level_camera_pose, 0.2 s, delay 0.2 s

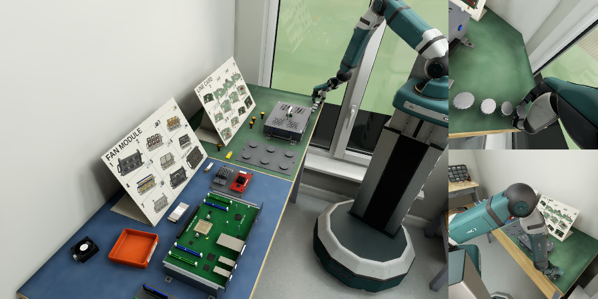R 530 827 1488, 0 100 0, -54 0 84, 14, tips 15 27 124, 15 68 125, 6 44 63. Base. Camera 832, 0 62 79, 100 0 0
R633707622500600500446500584014t500500500i500500500m500500500 B500500500

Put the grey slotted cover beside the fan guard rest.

R633705622500600500446500584019t500494500i500504500m500499507
